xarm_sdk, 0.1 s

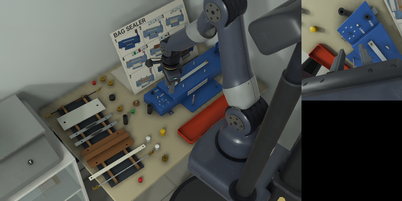R 422 -40 137, 0 0 -100, 86 -51 0, 36. Base. Camera -176 714 1185, 44 -47 -76, -73 -68 0
arm.set_servo_cartesian([421.9, -40.4, 137.1, -180.0, 0.2, 59.5])
arm.set_gripper_position(275)
base.move(0.0, 0.0, 0.0)

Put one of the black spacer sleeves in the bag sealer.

arm.set_servo_cartesian([441.8, 0.7, 114.2, -179.8, -0.3, 66.8])
